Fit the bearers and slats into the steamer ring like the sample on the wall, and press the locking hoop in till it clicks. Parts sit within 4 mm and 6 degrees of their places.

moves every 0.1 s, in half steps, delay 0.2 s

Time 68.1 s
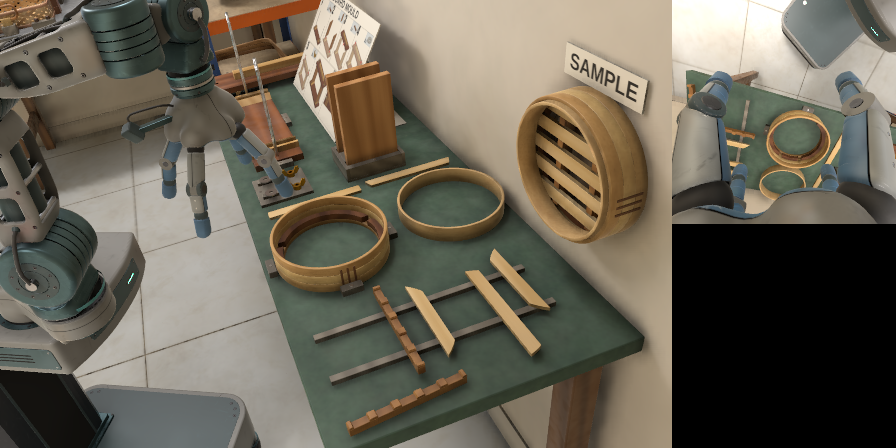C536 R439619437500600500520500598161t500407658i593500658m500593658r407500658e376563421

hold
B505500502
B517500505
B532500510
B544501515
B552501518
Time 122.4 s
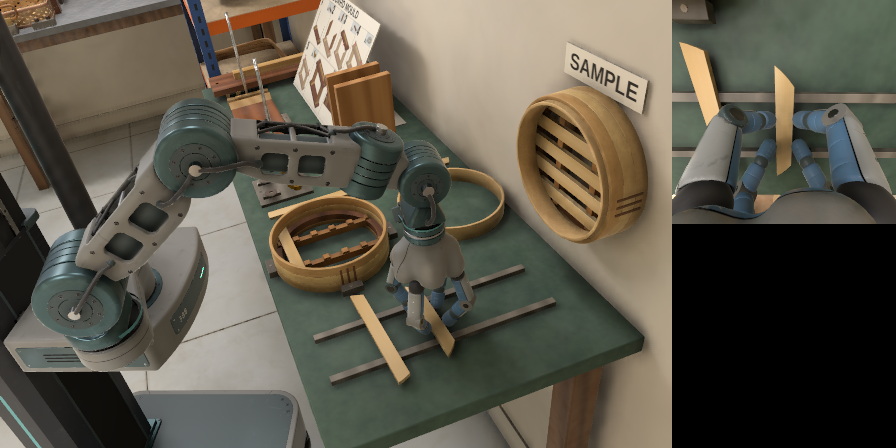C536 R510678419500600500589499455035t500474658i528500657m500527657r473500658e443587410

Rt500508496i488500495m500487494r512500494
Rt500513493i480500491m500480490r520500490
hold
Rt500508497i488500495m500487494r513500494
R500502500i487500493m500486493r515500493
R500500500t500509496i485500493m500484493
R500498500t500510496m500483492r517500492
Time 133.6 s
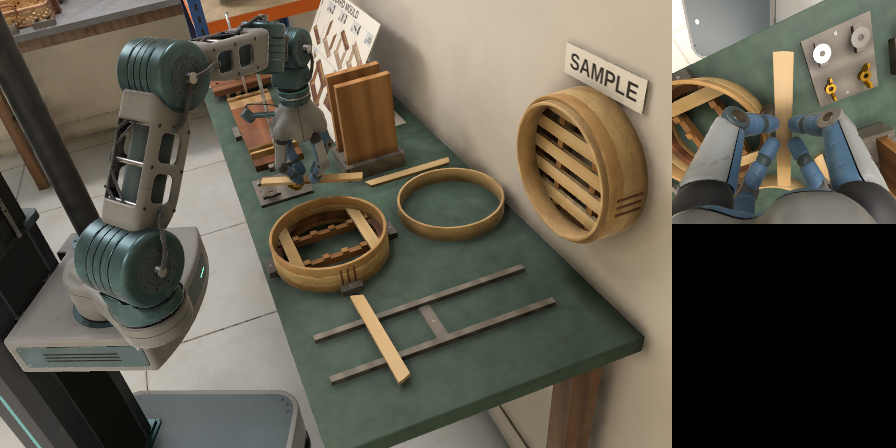C536 R461659506496600501579503561023t500478656i520500655m500520656r479500656e427576447

R519496440496560508500
R519498438494562508500
R517502438494562508500
R517504438494560508500
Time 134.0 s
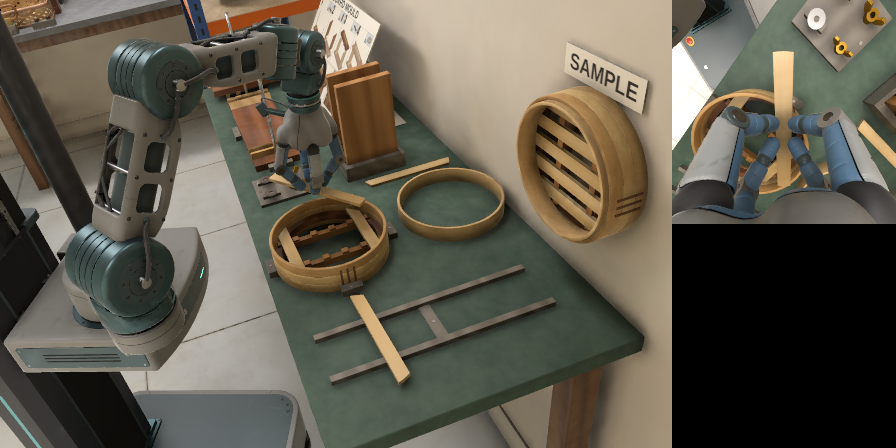C536 R464657493490600501598509520023t500478656i520500655m500520656r479500656e427574438

R517506438492560508500
R517510442492558508500
R513518454492546506500
R508522470494530504500
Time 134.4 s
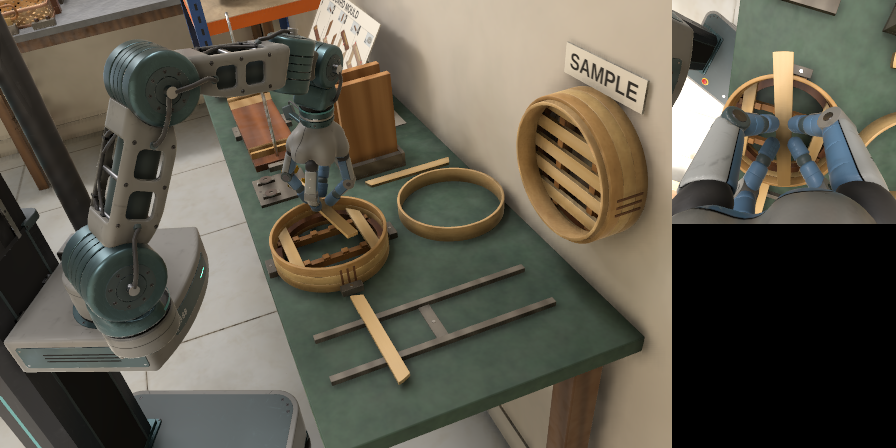C536 R468658480485599501596515475023t500478656i520500655m500520656r479500656e428573431

R504516486496516502500
hold
hold
hold
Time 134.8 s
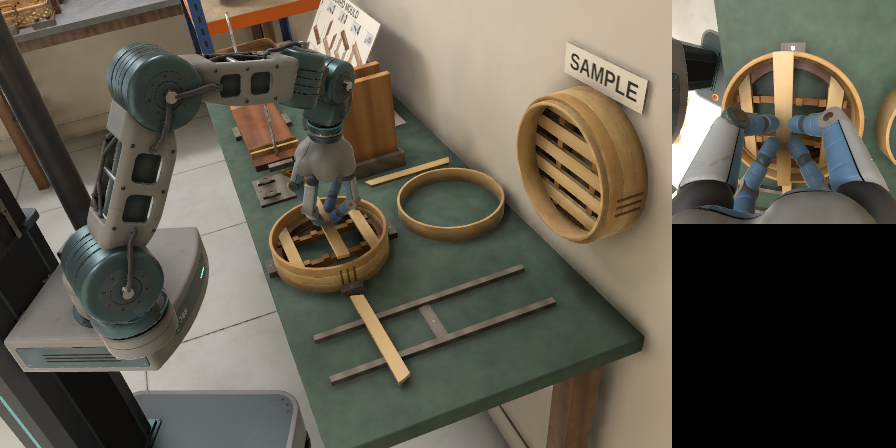C536 R469662474483599501588516455023t500478656i520500655m500520656r479500656e429573429

R500508500
R500514498502500500500
R500516498502502500500
R500514496
R502512496
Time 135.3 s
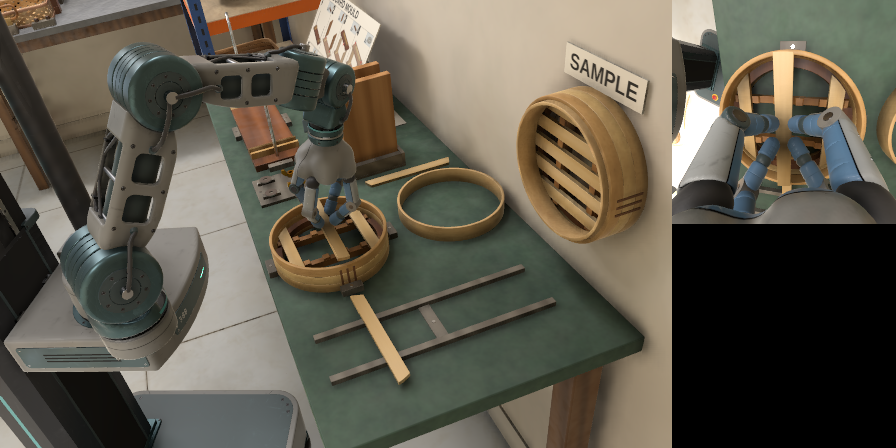C536 R469663474483599502588516456023t500478656i520500655m500520656r479500656e430573429

R502512494e498510498
R500514496498500500500
R498516498
R500522500494500498500
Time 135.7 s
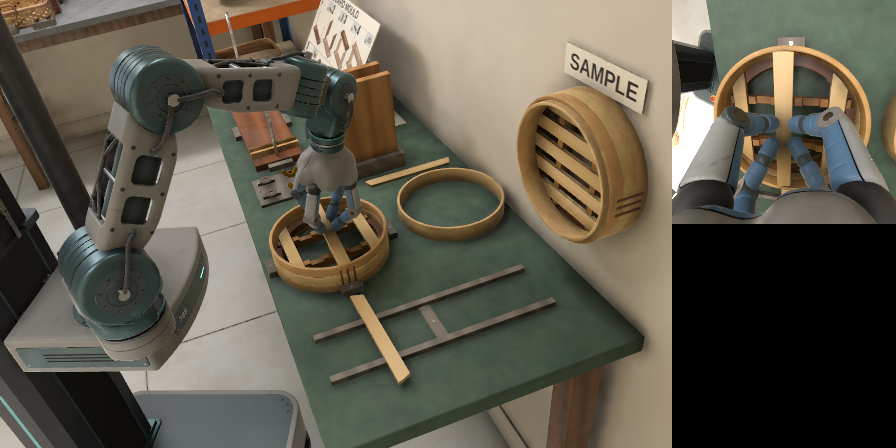C536 R469666473483599502588516455023t500478656i520500655m500520656r479500656e430575429

R500524502492500496500
R498522502492500496500
R500516502494500496500
R500508502498500494500
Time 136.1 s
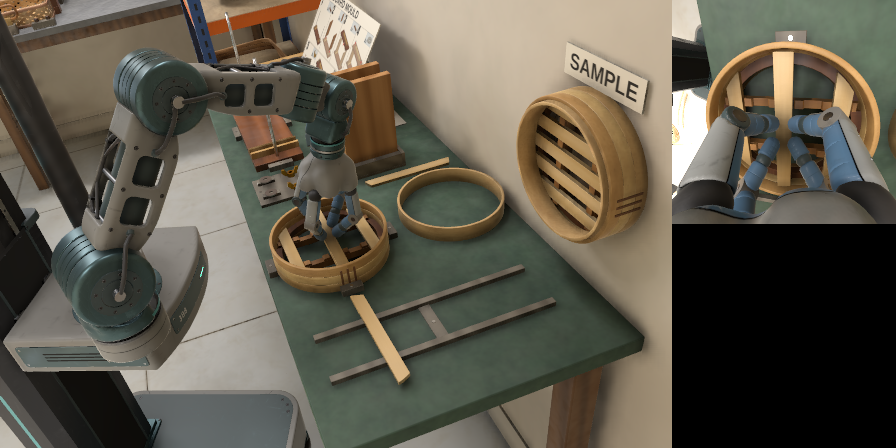C536 R469670473484599498588513454023t500478656i520500655m500520656r479500656e430576431

R500506502504500490500
R496504498508500482500
R492504498508500476500
R494504498506500482500
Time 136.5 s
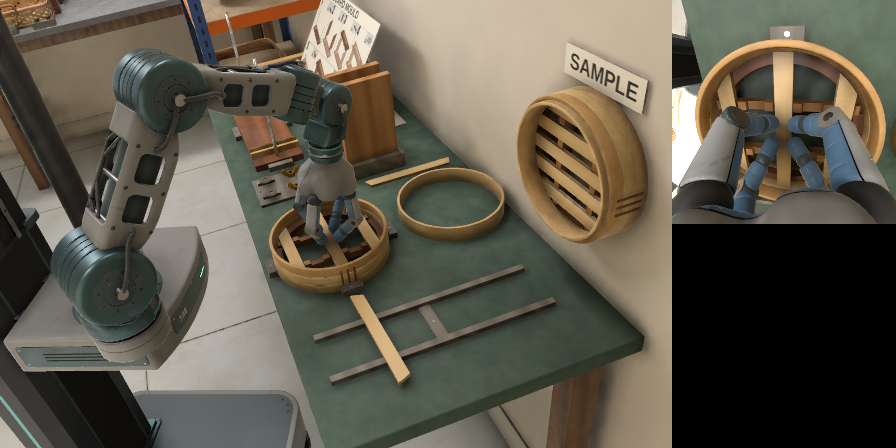C536 R469673474488599497588509454023t500478656i520500655m500520656r479500656e429576432

hold
hold
R500500500500500500500
hold
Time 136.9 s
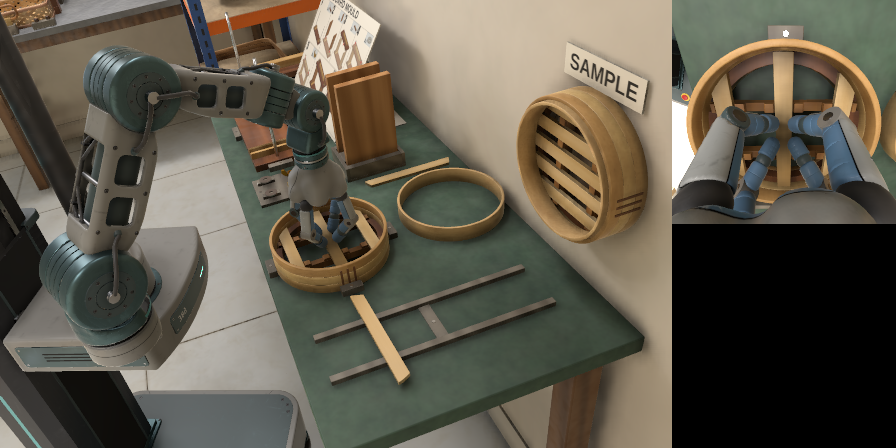C536 R469673473501600500589500454023t500478656i520500655m500520656r479500656e422573430

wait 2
Ri483500491
Rt500508496i487500493m500487493r514500493
Rt500500499i498500498m500498498r503500498
Rt500493501i508500501m500508501r493500501
Rt500491502i510500502m500510502r491500502
Ri510500503m500510503r490500502
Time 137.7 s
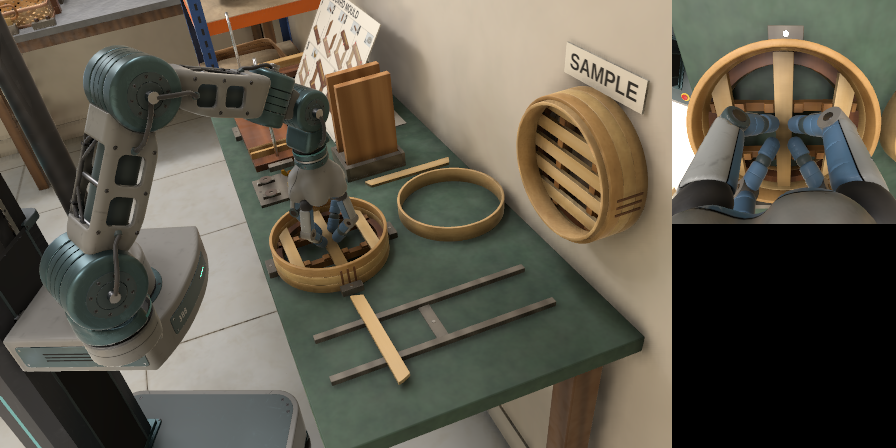C536 R469673473501600500589500454023t500478656i520500655m500521655r479500656e422573430

Ri505500502m500505502r495500501
R500488500
R500470500
R504450506500492500500
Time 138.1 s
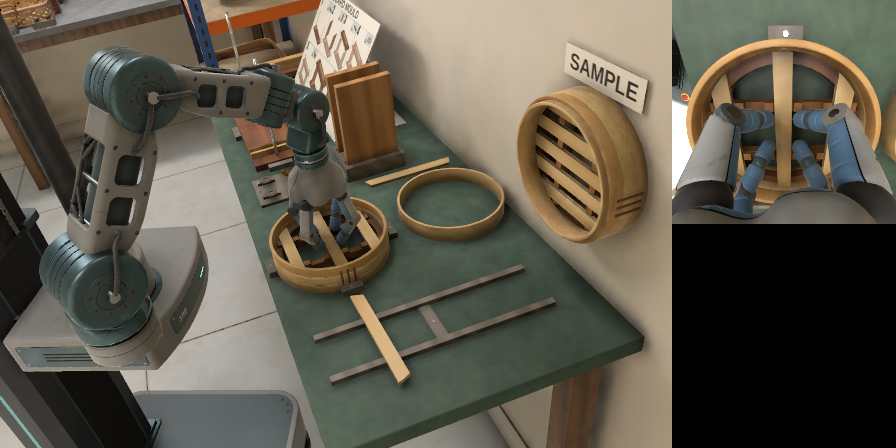C536 R469673473501600500589500454041t500470657i530500657m500530658r470500657e422573430

R512438514500482500500
R535442537500468500500
R559454561498452500500
R575474579498444500500
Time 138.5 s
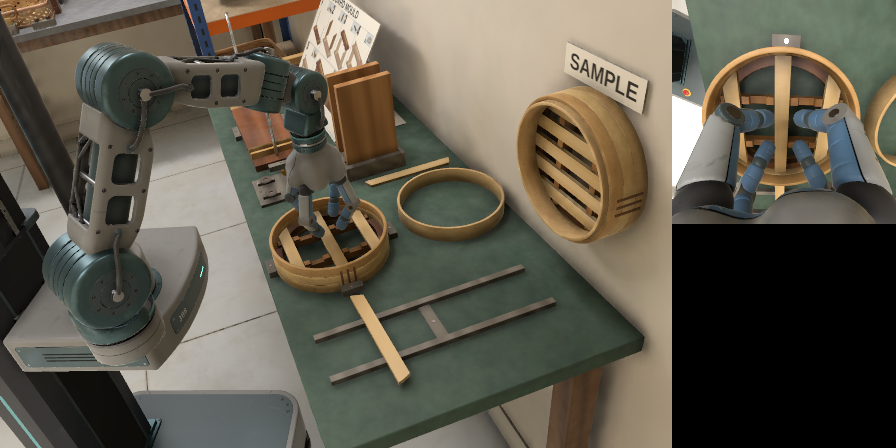C536 R470664475501600501592500460042t500470658i530500658m500530658r470500657e421571428

R579490587498440500500
R581498589500440498500
R583500589500440496500
R581502589500440496500
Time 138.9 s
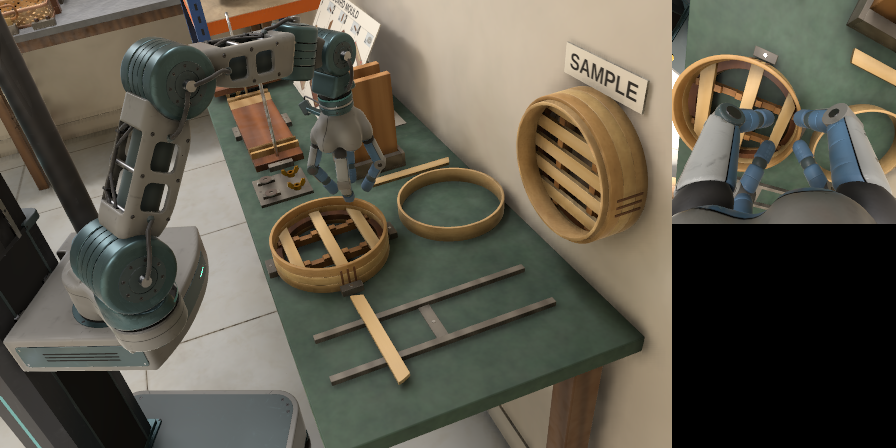C536 R484657490500600500600500497042t500470658i530500658m500530658r470500657e434576440

R581502589500438496500e569556589
R583502589500438496500
R583504589500440496500
R581510589500442496500
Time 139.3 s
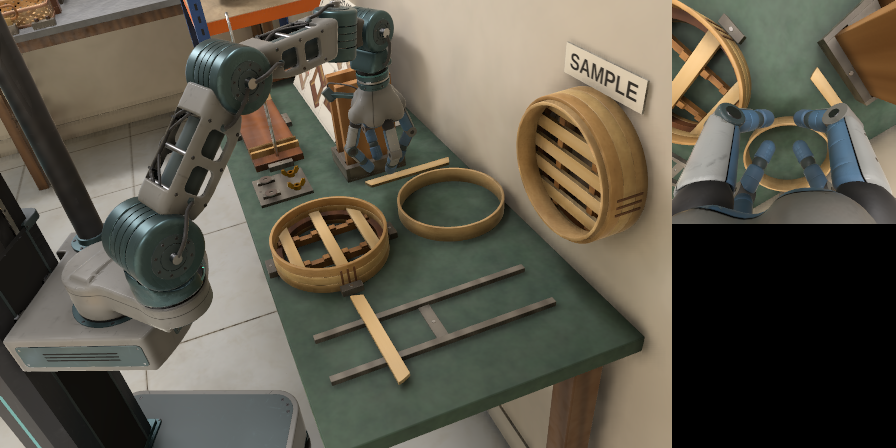C536 R501657508501600500591499541042t500470658i530500658m500530658r470500657e449586458

R577520585500442496500
R563534571500448496500
R547546555500456496500
R528548532500472496500
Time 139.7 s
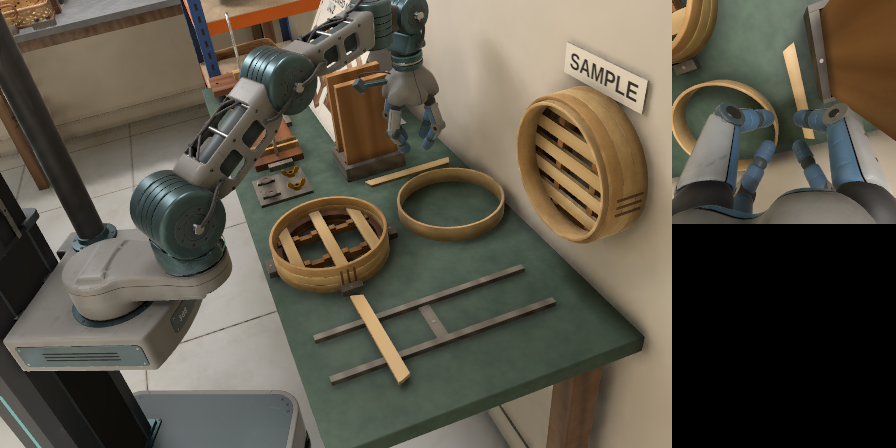C536 R518658526502600501565498576042t500470658i530500658m500530658r470500657e462598479

R514546514500486496500
R506530504
hold
hold
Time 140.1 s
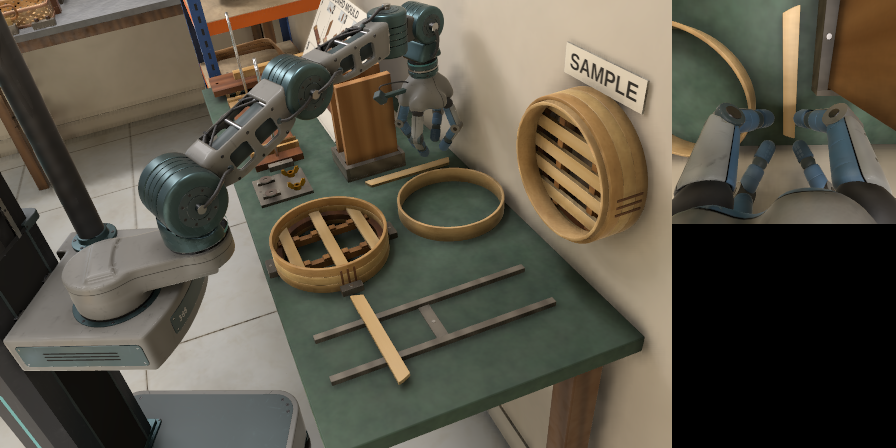C536 R525668534503600501547498588042t500470658i530500658m500530658r470500657e466606490

hold
R500516506
R502534512
R502542514500502500500
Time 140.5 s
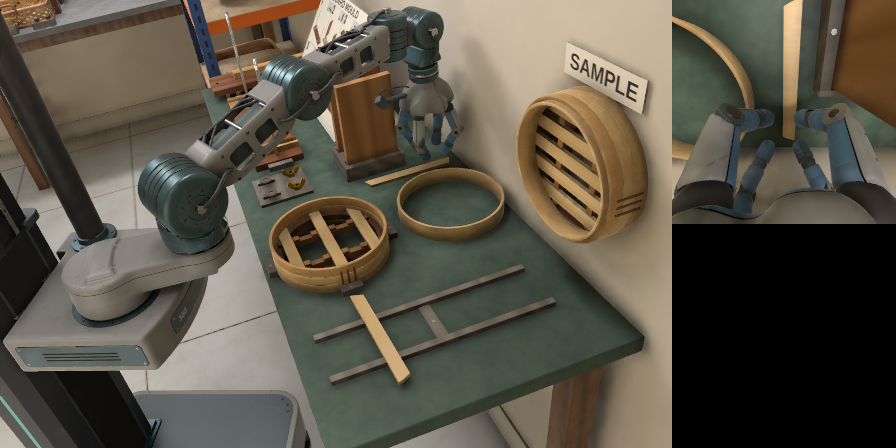C536 R526669534503600501546497589042t500470658i530500658m500530658r470500657e466606490

R502536510
R500528504e504524500
R502522502500498500500e502518498
R502512498500494500500
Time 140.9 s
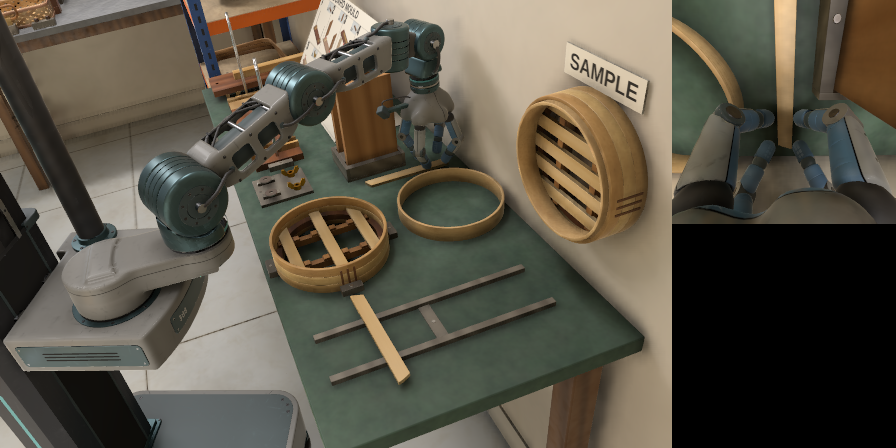C536 R526677536503600501547498588042t500470658i530500658m500530658r470500657e467610492

R500502498500490500500
R500500496500486500500
R500500496500482500500
R500500498500484500500
